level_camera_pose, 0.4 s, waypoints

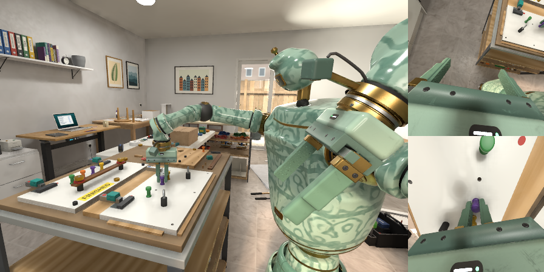R -155 317 723, -1 100 -1, -99 -1 -10, 17. L 120 122 256, -57 81 14, 26 1 97, 110. Base. Camera 376, 0 20 98, 100 -2 0
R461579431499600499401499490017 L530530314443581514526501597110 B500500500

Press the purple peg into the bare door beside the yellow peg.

R461583431500600500401500490000 L530531314443581514526501597110
